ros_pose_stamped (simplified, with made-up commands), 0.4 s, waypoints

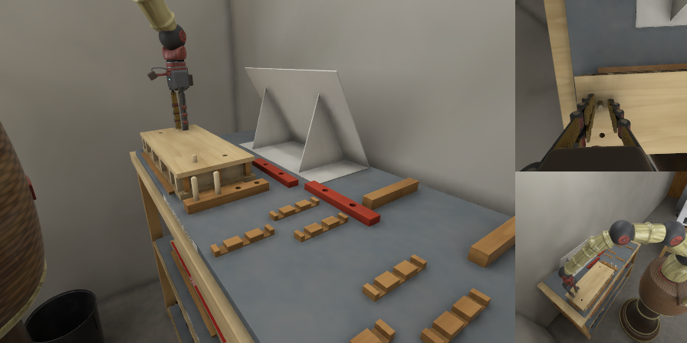R 677 316 107, -1 0 -100, -24 -97 0, 27. Base. Camera 184 -571 321, 64 67 -38, 71 -70 -3
pose: {position: {x: 0.6771, y: 0.3158, z: 0.1065}, orientation: {x: -0.993, y: 0.120, z: 0.007, w: 0.001}}
gripper: {position: 0.0274}
base: {forward: 0.0000, left: 0.0000, turn_left: 0.000}

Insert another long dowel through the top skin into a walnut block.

pose: {position: {x: 0.6765, y: 0.3150, z: 0.1200}, orientation: {x: -0.993, y: 0.120, z: 0.008, w: 0.001}}
gripper: {position: 0.0277}
